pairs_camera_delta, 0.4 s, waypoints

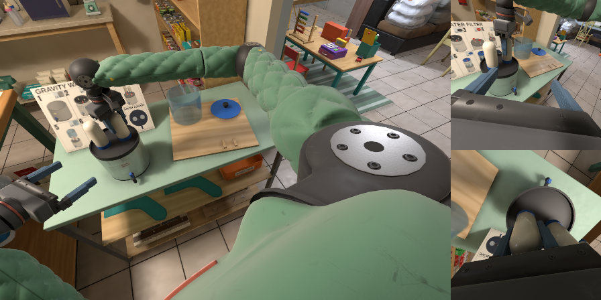R -404 -92 723, 0 63 78, -44 70 -56, 48. L -404 64 508, 34 -51 79, 92 34 -18, 110. Base. Camera 731, 0 -63 -78

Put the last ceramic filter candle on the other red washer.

R: position x=+0 y=+2 z=+1 rotation rx=-0.3 ry=+32.0 rz=+39.5 grip=-10 | L: position x=+0 y=+0 z=+0 | base forward=+0 left=+0 turn_left=+0.0
